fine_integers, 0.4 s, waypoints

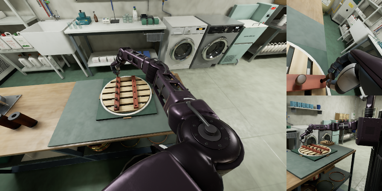R 688 -252 109, 1 0 -100, 91 41 1, 11, tips 12 26 104, 20 50 105, 5 49 105, -8 36 47, -18 35 42. Base. Head -38 52. Camera 111 -49 569, 49 -38 -78, -62 -78 0
68818,-25216,10940,17033,26274,141,1062,1199,2631,10364,2039,4961,10522,505,4945,10508,-814,3596,4672,-1813,3492,4244,0,0,0,-6682,8996

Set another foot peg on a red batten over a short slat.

68858,-25215,10699,17003,26236,204,0,1399,3831,10064,1891,4332,10297,505,4245,10208,-832,3541,4705,-1786,3493,4244,3,15,0,-6680,8995
